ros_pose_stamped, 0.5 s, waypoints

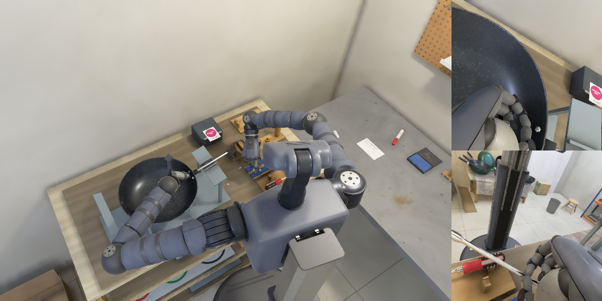R 467 -109 105, -26 -21 -94, -82 57 11, 0, tips 18 40 106, 19 53 107, 7 45 63, -10 42 56, -22 41 51. L 476 222 183, 28 -79 -54, -65 -57 50, 0, tips 17 -40 105, 20 -51 107, 6 -44 68, -10 -42 60, -21 -40 55. Base. Camera -417 386 1478, 58 -22 -78, -33 -94 2
right_pose: {position: {x: 0.4674, y: -0.1089, z: 0.1052}, orientation: {x: 0.465, y: -0.869, z: 0.029, w: 0.168}}
right_gripper: {position: 0.0000}
right_thumb: {thumb_x: 0.0181, thumb_y: 0.0396, thumb_z: 0.1055}
right_index: {index_x: 0.0191, index_y: 0.0533, index_z: 0.1075}
right_middle: {middle_x: 0.0069, middle_y: 0.0449, middle_z: 0.0630}
right_ring: {ring_x: -0.0097, ring_y: 0.0423, ring_z: 0.0561}
right_little: {little_x: -0.0217, little_y: 0.0411, little_z: 0.0512}
left_pose: {position: {x: 0.4761, y: 0.2223, z: 0.1826}, orientation: {x: 0.840, y: -0.258, z: 0.283, w: 0.384}}
left_gripper: {position: 0.0000}
left_thumb: {thumb_x: 0.0170, thumb_y: -0.0395, thumb_z: 0.1054}
left_index: {index_x: 0.0199, index_y: -0.0510, index_z: 0.1074}
left_middle: {middle_x: 0.0065, middle_y: -0.0441, middle_z: 0.0680}
left_ring: {ring_x: -0.0098, ring_y: -0.0417, ring_z: 0.0603}
left_little: {little_x: -0.0212, little_y: -0.0400, little_z: 0.0545}
base: {forward: 0.0000, left: 0.0000, turn_left: 0.000}

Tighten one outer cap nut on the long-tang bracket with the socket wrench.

right_pose: {position: {x: 0.4912, y: -0.0879, z: 0.1008}, orientation: {x: 0.225, y: -0.950, z: -0.039, w: 0.213}}
right_thumb: {thumb_x: 0.0230, thumb_y: 0.0672, thumb_z: 0.0820}
right_index: {index_x: 0.0261, index_y: 0.0251, index_z: 0.0821}
right_middle: {middle_x: 0.0069, middle_y: 0.0449, middle_z: 0.0629}
right_ring: {ring_x: -0.0099, ring_y: 0.0425, ring_z: 0.0558}
right_little: {little_x: -0.0213, little_y: 0.0411, little_z: 0.0513}
left_pose: {position: {x: 0.4760, y: 0.2221, z: 0.1826}, orientation: {x: 0.840, y: -0.258, z: 0.283, w: 0.384}}
left_thumb: {thumb_x: 0.0177, thumb_y: -0.0411, thumb_z: 0.1046}
left_index: {index_x: 0.0202, index_y: -0.0492, index_z: 0.1065}
left_middle: {middle_x: 0.0065, middle_y: -0.0441, middle_z: 0.0681}
left_ring: {ring_x: -0.0099, ring_y: -0.0418, ring_z: 0.0597}
left_little: {little_x: -0.0216, little_y: -0.0399, little_z: 0.0546}
